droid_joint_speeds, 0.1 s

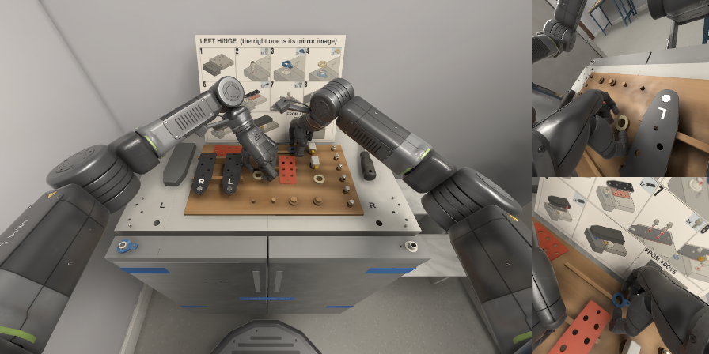R joints 76 24 -62 77 56 -77 41, 620 -84 17, -18 13 -98, 98 15 -16, 20, tips 17 22 107, 17 71 108, 6 44 74, -10 40 66, -21 39 60. L joints 83 14 -72 58 108 -92 -83, 522 20 13, 0 0 -100, 61 79 0, 21, tips 16 -22 107, 17 -72 108, 6 -44 74, -10 -40 66, -22 -39 59. Torso joints 221. Base. Head 0 43. Camera 132 0 464, 65 0 -76, 0 -100 0

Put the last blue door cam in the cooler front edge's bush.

[-0.02, 0.00, 0.00, -0.01, -0.01, 0.02, -0.01, 0.79, 0.000, 0.000, 0.000, 0.000, 0.000, 0.000, 0.000, 0.000, 0.000, 0.000, 0.000, 0.000, 0.000, 0.000, 0.000, -0.02, -0.01, 0.00, -0.01, -0.01, 0.01, -0.01, 0.79, 0.000, 0.000, 0.000, 0.000, 0.000, 0.000, 0.000, 0.000, 0.000, 0.000, 0.000, 0.000, 0.000, 0.000, 0.000, 0.000, 0.000, 0.000, 0.00, 0.00, 0.00]
